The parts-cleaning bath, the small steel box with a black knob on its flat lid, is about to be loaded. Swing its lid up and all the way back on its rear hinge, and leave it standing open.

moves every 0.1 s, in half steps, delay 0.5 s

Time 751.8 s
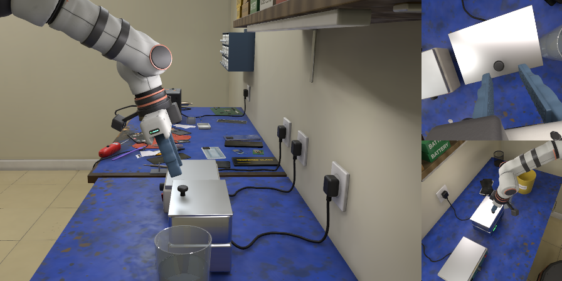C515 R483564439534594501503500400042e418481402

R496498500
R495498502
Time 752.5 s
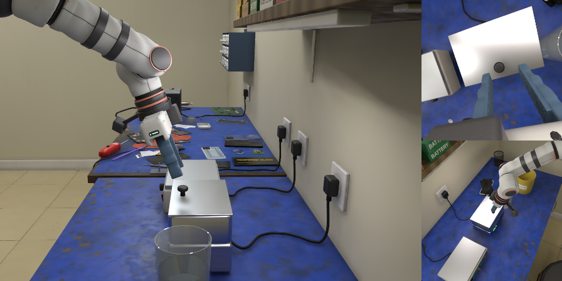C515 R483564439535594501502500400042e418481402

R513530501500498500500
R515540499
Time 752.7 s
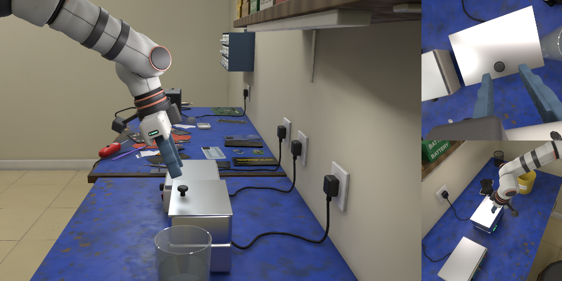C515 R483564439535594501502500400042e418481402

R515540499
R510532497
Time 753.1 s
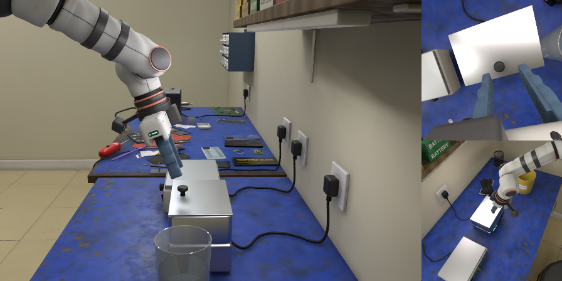C515 R484566439534594501503500400042e419482404

hold
hold
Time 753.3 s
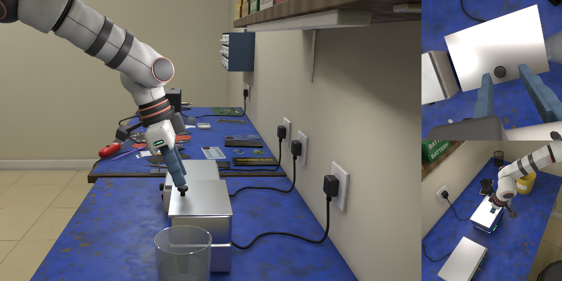C515 R486571439534594501503500400042e421485406

R496498500500500500475
hold
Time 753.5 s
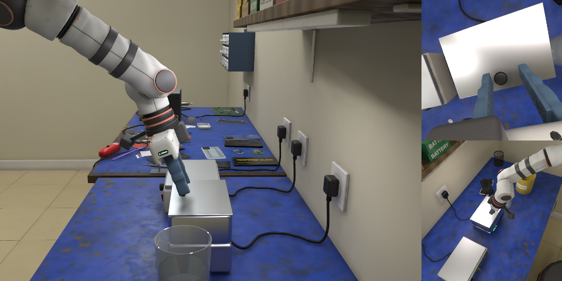C515 R487574438534594501503500400042e421486407

hold
hold
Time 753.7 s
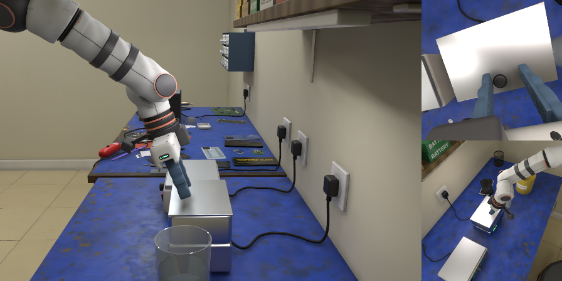C515 R487574438534594501503500400042e421486408

hold
R497496501
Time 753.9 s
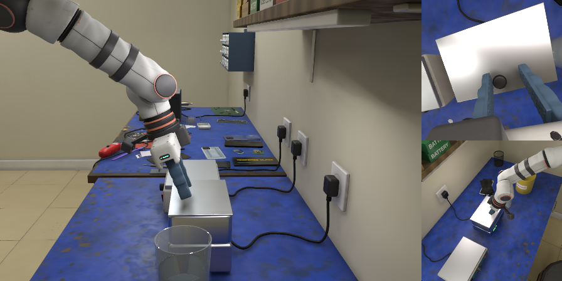C515 R487574438534594501503500400042e421486407

R500488500500500500494
R504476501501500498500
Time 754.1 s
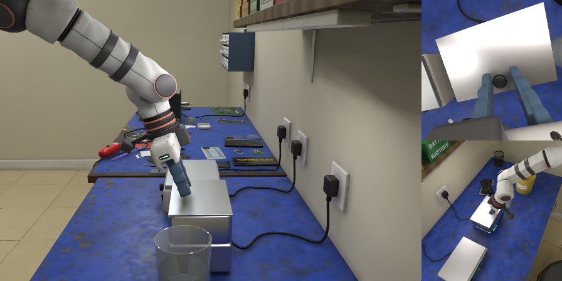C515 R487574438534594501503500400021e421486407

R510462502500500494500
R516456502501500492500
R523456502501500492500
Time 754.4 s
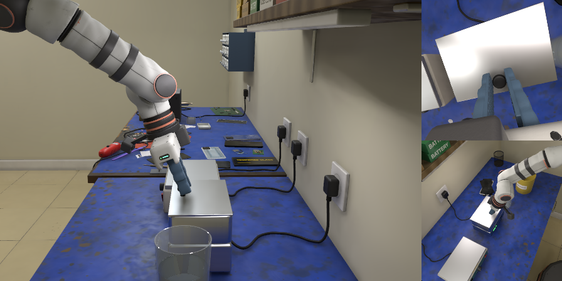C515 R487574438534594501503500400021e421486407

R527458502500500494500
R533460502500500494500
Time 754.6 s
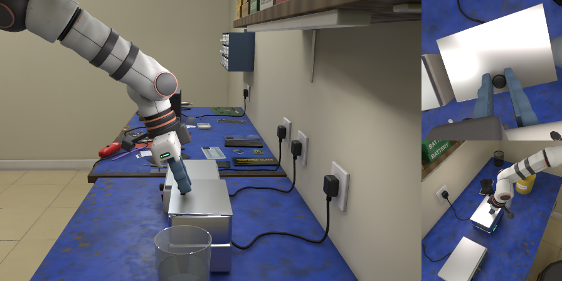C515 R488572438534594501503500400021e421485407

R537464503501500492500
R540470502501500492500
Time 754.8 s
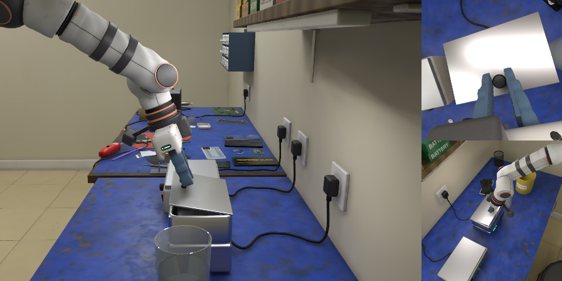C515 R489568438536593501503500400021e420484406

R544476504501500492500
R546480503498500493500
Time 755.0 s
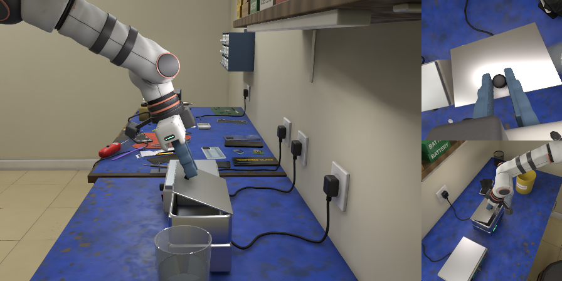C515 R492563438538592501503500400021e420483407

R546486503498500493500
R546492503500500494500
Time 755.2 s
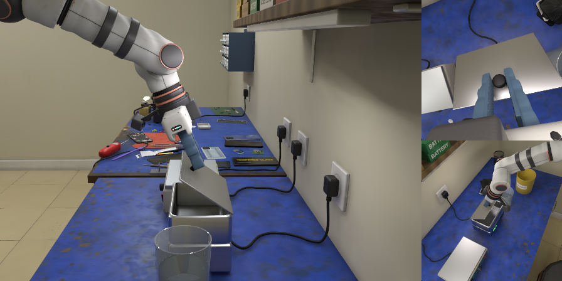C515 R496559438540592501503500400021e420483408

R538496502500500494500
R525500503
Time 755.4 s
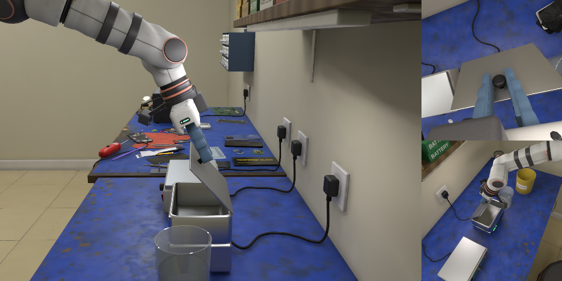C515 R500556438542591502503500400021e421483410

R512502502
R504502501501500498500
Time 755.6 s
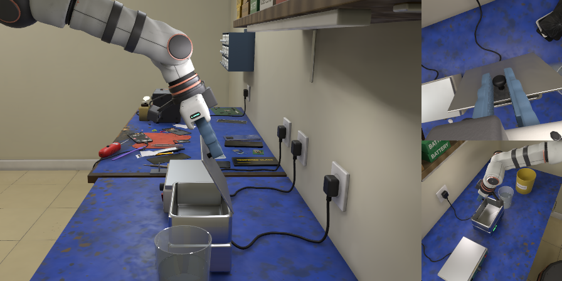C515 R506554439544590501503500400021e422486414

hold
R497502501
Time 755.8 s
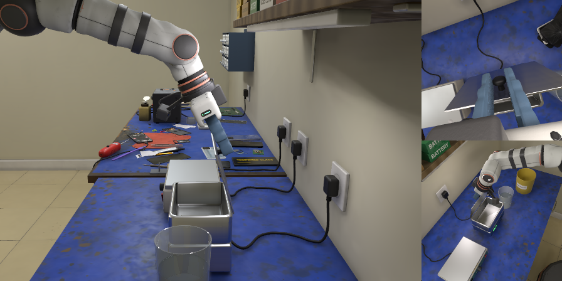C515 R510553439546589502504500400021e423489417

hold
R497502501501500498512
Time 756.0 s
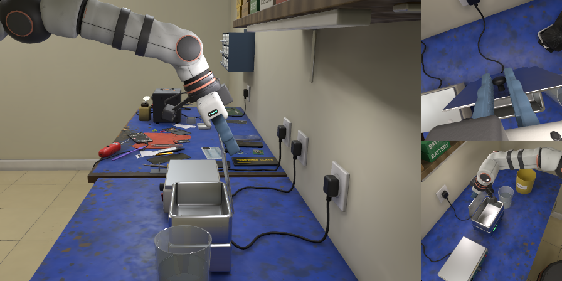C515 R512553439546589501504500400021e424491418

hold
hold
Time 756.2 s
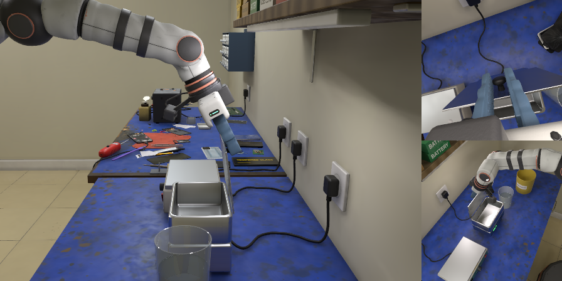C515 R512553439546589502504500400021e424492418

hold
R497502501
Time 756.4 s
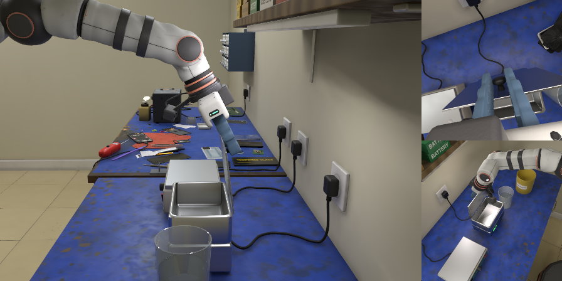C515 R512553439547589501503500400021e424491418

R493492502
R488476504
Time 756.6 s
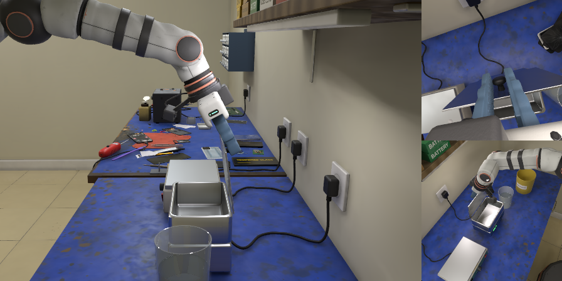C515 R512553439547588502503500400025e424491418

R480458503
R471450502
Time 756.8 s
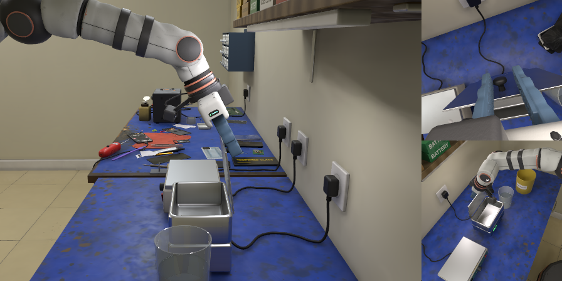C515 R512553439547588502504500400033e424491418

R464462499499500497500
R458484497
R458508497501500498500
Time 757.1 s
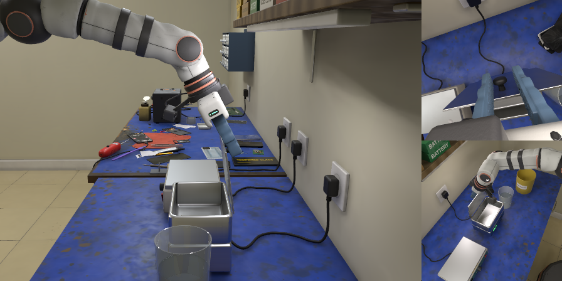C515 R512552439547588502503500400033e423489417

R466530500501500498500
R483536500
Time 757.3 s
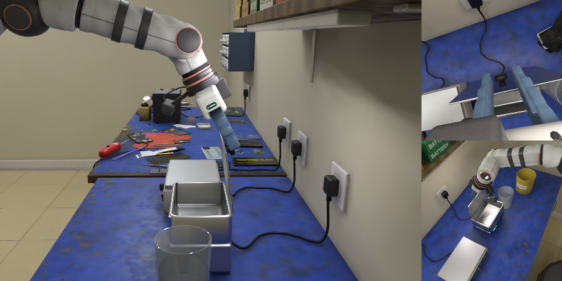C515 R510547440547588502504500400033e422484414

R504530501500500500500
R518520503501500498500
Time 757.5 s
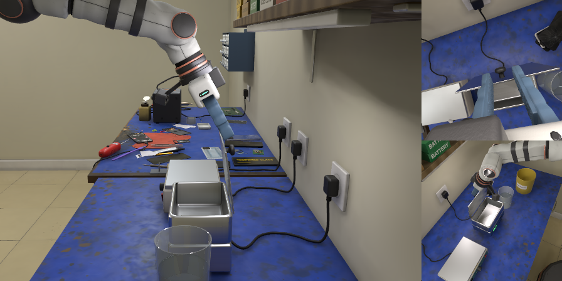C515 R506544439548588501503500400033e420480411

R525506503
R527498502
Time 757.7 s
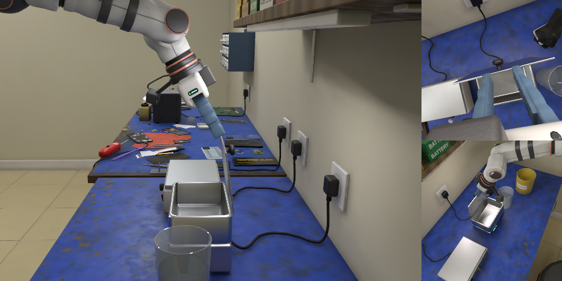C515 R502546439549587502503500400033e419479407

R530498501
R528502500
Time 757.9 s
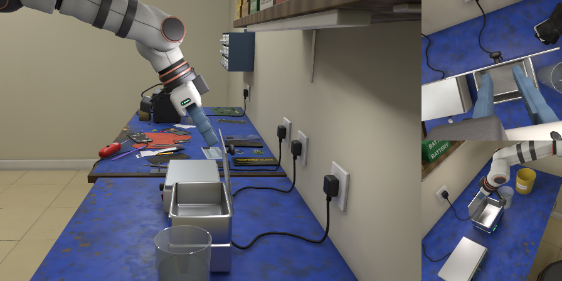C515 R501550439549587502503500400033e419480408

R528504500
R521504501
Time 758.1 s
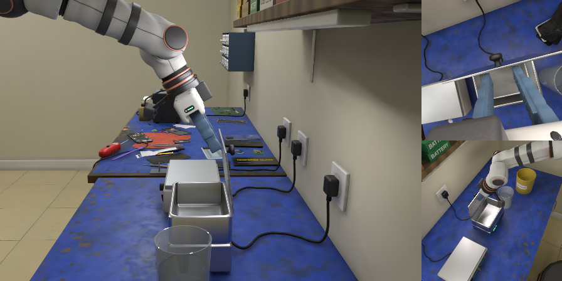C515 R504552439550587502503500400033e421482410

R512502502
R504498501
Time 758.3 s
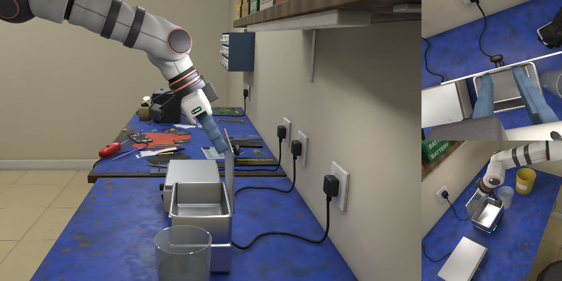C515 R507552440550587502503500400033e422485413

hold
R498498499
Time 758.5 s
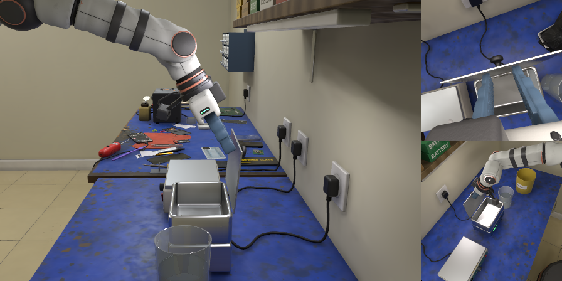C515 R511552440550587502503500400033e423488416

hold
R498500499498500499540
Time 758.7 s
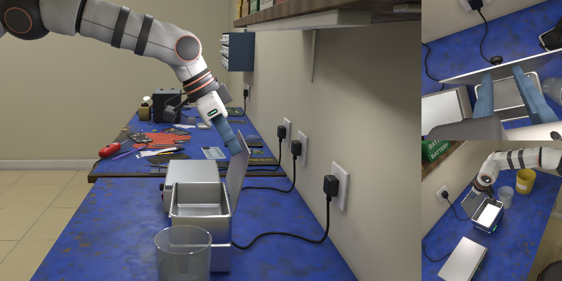C515 R513553440550587502503500400033e424491418

R490494498498500499540
R479486499500500500540
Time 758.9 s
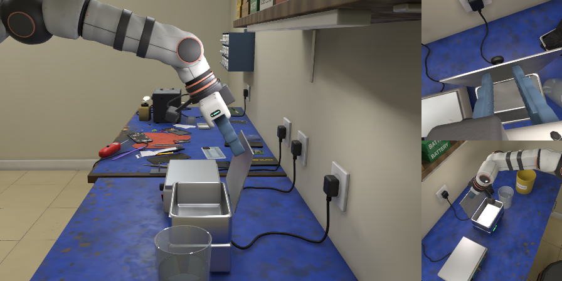C515 R513553440550587502503500400033e424491418

R458472497502500501540
R437456497500500500526
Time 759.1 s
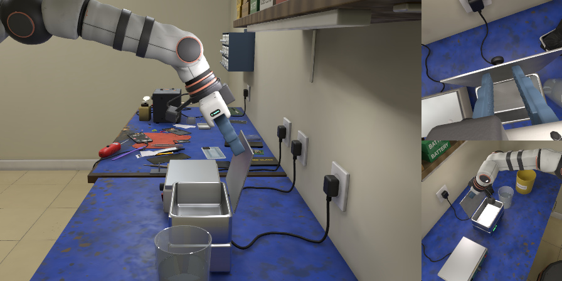C515 R513553440550587502503500400033e424491418

R426448498
R423446499
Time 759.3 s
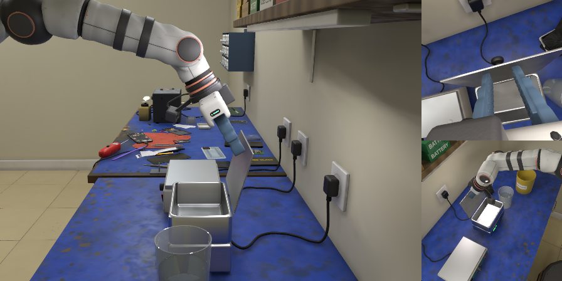C515 R513553440550587501503499400044e423490418

R437458497
R458472499
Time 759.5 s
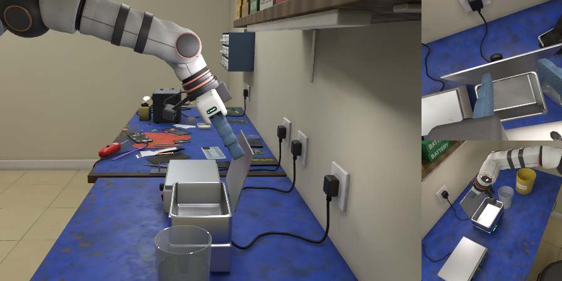C515 R510550440550587502503500400073e422485414

R477486500
hold
